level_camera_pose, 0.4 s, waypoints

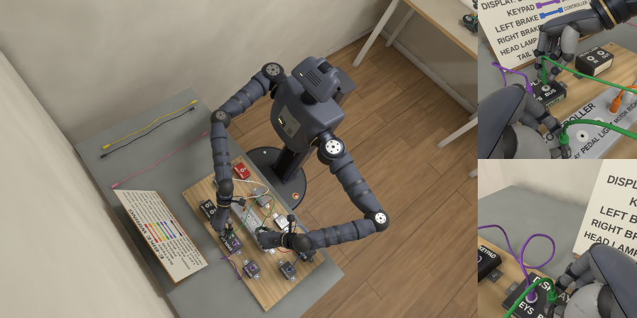R 128 1374 304, 45 82 -35, -60 -2 -80, 0, tips 14 36 124, 16 58 126, 6 44 67, -10 40 60, -20 38 55. L 265 1363 328, -15 83 54, 96 -2 29, 0, tips 15 -35 124, 17 -56 126, 7 -45 63, -10 -43 56, -21 -38 54. Base. Camera 1448, 11 89 44, 99 -12 0
R532843326545582465440498420000t500500500i500500500m500500500r500500500l500500500 L566841332485583554596498529000t500500500i500500500m500500500r500500500l500500500 B500500500

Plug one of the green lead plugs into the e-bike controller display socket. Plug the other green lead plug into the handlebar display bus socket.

R532847326544582464440498420000t504525489i505476489l501500500 L566844332486583554596497529000t504475490i504526486r500501500l501500500
